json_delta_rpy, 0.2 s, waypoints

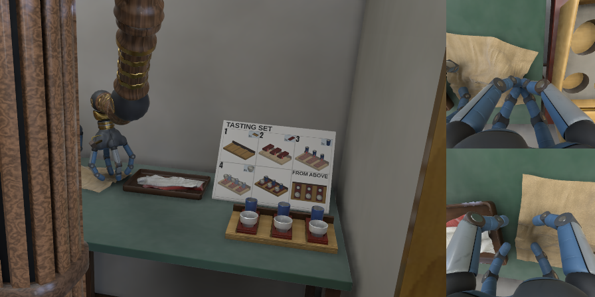R 667 78 38, -2 -17 -99, 76 64 -12, 76, tips 0 -48 179, 48 0 179, 0 48 179, -48 0 179. L 680 280 58, 0 -5 -100, -64 76 -4, 2, tips 0 10 180, 11 2 180, -1 -11 180, -11 -2 182. Base. Camera -776 -558 617, 95 14 -28, 17 -98 6

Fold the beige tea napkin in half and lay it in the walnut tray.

{"right": {"position": {"x": 0.0, "y": 0.7, "z": -3.5}, "rotation": {"roll": 0.1, "pitch": -0.1, "yaw": 0.0}, "thumb": {"thumb_x": 0.0, "thumb_y": 0.3, "thumb_z": 0.0}, "index": {"index_x": -0.1, "index_y": 0.0, "index_z": -0.1}, "middle": {"middle_x": 0.0, "middle_y": 0.1, "middle_z": -0.1}, "ring": {"ring_x": 0.1, "ring_y": 0.0, "ring_z": -0.1}}, "left": {"position": {"x": -0.2, "y": -0.2, "z": -0.2}, "rotation": {"roll": -0.6, "pitch": -0.1, "yaw": -0.1}, "grip": 0.00, "thumb": {"thumb_x": 0.0, "thumb_y": -16.3, "thumb_z": -9.4}, "index": {"index_x": -21.4, "index_y": -1.9, "index_z": -13.4}, "middle": {"middle_x": 1.0, "middle_y": 22.4, "middle_z": -13.4}, "ring": {"ring_x": 24.4, "ring_y": 2.0, "ring_z": -15.2}}, "base": {"forward": -0.1, "left": 0.0, "turn_left": 0.0}}
